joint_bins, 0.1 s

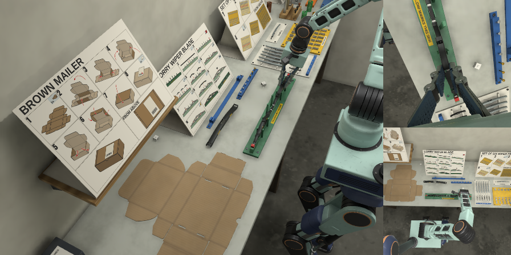R joints 93 38 57 124 -48 34 -93, 351 -280 935, 17 0 -99, 99 -1 17, 14. Torso joints 401. Base. Camera 122 910 1926, 35 -58 -73, -89 -45 -7

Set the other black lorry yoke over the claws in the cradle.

122 129 126 124 129 135 129 0 128 128 128 128
